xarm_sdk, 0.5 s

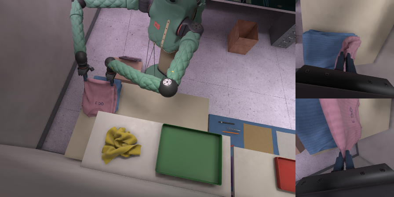R 847 -220 238, 33 20 -92, 79 48 39, 7. L 728 -26 239, 33 21 -92, 79 48 39, 7. Camera 1009 573 1434, -30 -23 -93, -67 74 4
right.set_servo_cartesian([847.2, -220.4, 238.3, 157.2, -0.2, 121.5])
right.set_gripper_position(57)
left.set_servo_cartesian([728.1, -25.9, 239.2, 157.2, -0.3, 121.3])
left.set_gripper_position(54)

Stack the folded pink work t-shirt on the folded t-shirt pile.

right.set_servo_cartesian([811.3, -242.4, 208.2, 155.8, -0.4, 121.4])
right.set_gripper_position(45)
left.set_servo_cartesian([692.6, -47.5, 209.6, 155.9, 0.1, 121.4])
left.set_gripper_position(0)
